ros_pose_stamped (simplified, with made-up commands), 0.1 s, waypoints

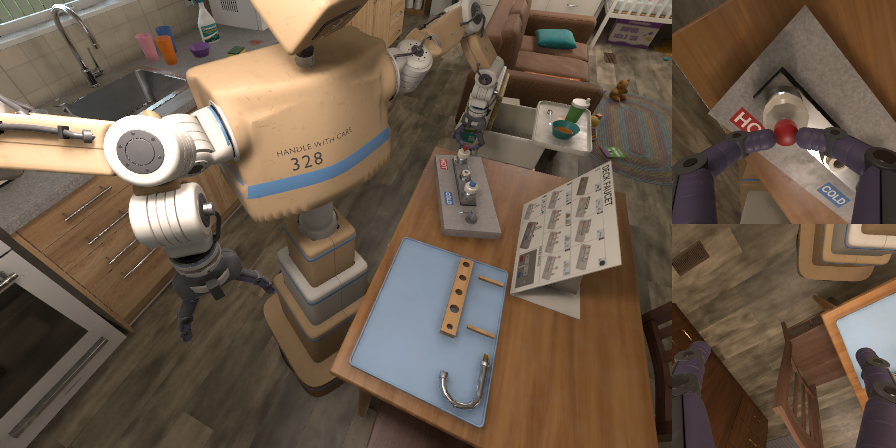R 296 -337 1163, 0 0 -100, 0 100 0, 126, tips 0 -74 146, 0 74 147. L 2 689 880, 1 0 -100, 99 12 1, 15, tips 0 17 131, 0 -14 131. Base. Camera 603 -318 1663, -55 35 -76, 56 83 -2
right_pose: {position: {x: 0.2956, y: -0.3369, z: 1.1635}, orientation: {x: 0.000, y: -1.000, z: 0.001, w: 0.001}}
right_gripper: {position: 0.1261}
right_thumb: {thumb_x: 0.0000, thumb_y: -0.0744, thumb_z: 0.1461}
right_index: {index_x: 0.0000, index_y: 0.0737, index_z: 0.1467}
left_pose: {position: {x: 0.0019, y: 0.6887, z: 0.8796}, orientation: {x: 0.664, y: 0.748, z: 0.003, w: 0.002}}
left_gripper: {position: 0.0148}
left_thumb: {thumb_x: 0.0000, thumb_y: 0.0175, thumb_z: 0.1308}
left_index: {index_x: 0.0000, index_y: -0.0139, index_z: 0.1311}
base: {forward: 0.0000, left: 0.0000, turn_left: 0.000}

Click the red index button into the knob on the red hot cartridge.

right_pose: {position: {x: 0.2954, y: -0.3371, z: 1.1635}, orientation: {x: 0.000, y: -1.000, z: 0.001, w: 0.000}}
right_index: {index_x: 0.0000, index_y: 0.0736, index_z: 0.1468}
left_pose: {position: {x: 0.0024, y: 0.6883, z: 0.8780}, orientation: {x: 0.662, y: 0.750, z: 0.000, w: 0.003}}
left_gripper: {position: 0.0007}
left_thumb: {thumb_x: 0.0000, thumb_y: 0.0048, thumb_z: 0.1232}
left_index: {index_x: 0.0000, index_y: 0.0047, index_z: 0.1199}
base: {forward: -0.0002, left: 0.0000, turn_left: 0.000}
